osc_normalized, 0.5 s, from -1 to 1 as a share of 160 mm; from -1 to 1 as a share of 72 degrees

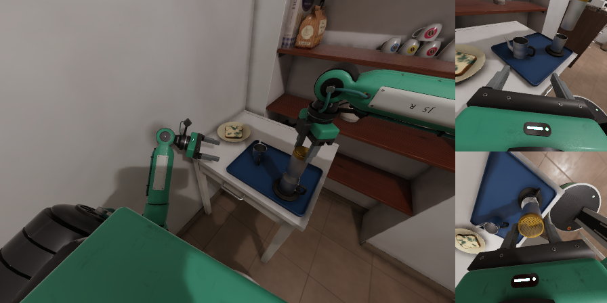R 539 -29 228, 0 0 -100, -85 -52 0, 54. L 537 284 107, 42 -85 -33, -90 -44 0, 90. Base. Camera 129 36 557, 65 31 -69, 43 -90 0

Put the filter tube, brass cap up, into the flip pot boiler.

[0.033, -0.009, -0.105, 0.000, 0.000, 0.000, 0.20, 0.000, 0.000, 0.000, 0.000, 0.000, 0.000, -0.64, 0.000, 0.000, 0.000]
